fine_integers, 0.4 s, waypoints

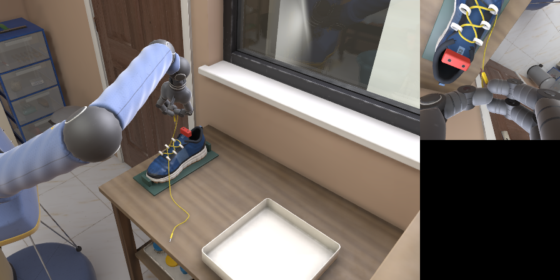R 744 -107 221, 4 45 -89, -76 59 27, 0, tips 0 -8 158, 15 6 160, -15 6 159. Base. Camera 374 -1256 961, 33 74 -59, 91 -42 -2
74367,-10667,22052,-11830,26010,5906,0,0,-751,15795,1517,574,15951,-1517,599,15949,0,0,0

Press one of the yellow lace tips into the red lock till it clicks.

76734,-13177,21695,-11740,26070,5733,0,0,-189,15449,1517,97,15707,-1517,145,15689,3,-1,-5
